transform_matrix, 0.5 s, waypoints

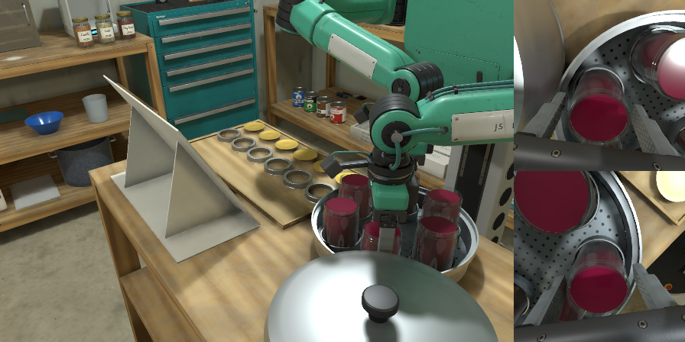R 496 155 864, 0 -1 -100, -68 -74 0, 79. L 661 250 865, 0 0 -100, -67 -74 0, 79. Base. Camera 1136 624 1326, -47 -74 -49, -83 56 -5
right matrix: 0.737 -0.676 0.002 0.496 -0.676 -0.737 -0.007 0.155 0.006 0.004 -1.000 0.864; gripper: 0.079
left matrix: 0.738 -0.675 0.001 0.661 -0.675 -0.738 -0.002 0.250 0.003 0.001 -1.000 0.865; gripper: 0.079
base: 0.000 0.000 0.000

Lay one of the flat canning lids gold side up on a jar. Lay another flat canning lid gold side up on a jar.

right matrix: 0.737 -0.676 0.002 0.497 -0.676 -0.737 -0.008 0.156 0.007 0.004 -1.000 0.885
left matrix: 0.738 -0.675 0.000 0.661 -0.675 -0.738 -0.002 0.249 0.002 0.001 -1.000 0.886
